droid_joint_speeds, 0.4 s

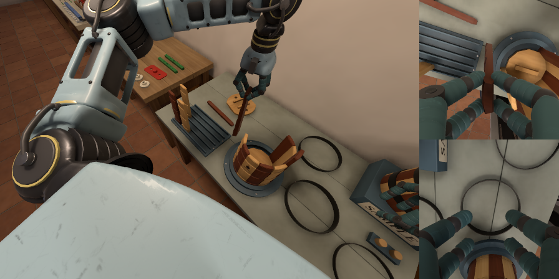R joints 90 87 -83 126 94 -95 -133, 370 -339 242, 0 0 -100, -99 13 0, 35, tips 19 -26 131, 19 26 131, -19 26 131, -19 -26 131. L joints 107 33 -92 93 -76 97 -29, 480 116 322, 0 1 -100, 0 -100 -1, 4, tips 19 9 129, 19 -11 129, -19 -10 130, -19 10 130. Torso joints 704. Base. Head 32 59. Camera 111 34 628, 43 27 -86, 52 -85 0

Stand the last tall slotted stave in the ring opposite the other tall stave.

[0.00, 0.00, 0.00, 0.00, 0.00, 0.00, 0.01, 0.68, 0.000, 0.000, 0.000, 0.000, 0.000, 0.000, 0.000, 0.000, 0.000, 0.000, 0.000, 0.000, -0.10, -0.05, -0.01, 0.27, -0.06, -0.13, -0.10, 1.00, 0.000, 0.000, 0.000, 0.000, 0.000, 0.000, 0.000, 0.000, 0.000, 0.000, 0.000, 0.000, 0.000, 0.000, 0.000, 0.000, 0.00, 0.00]
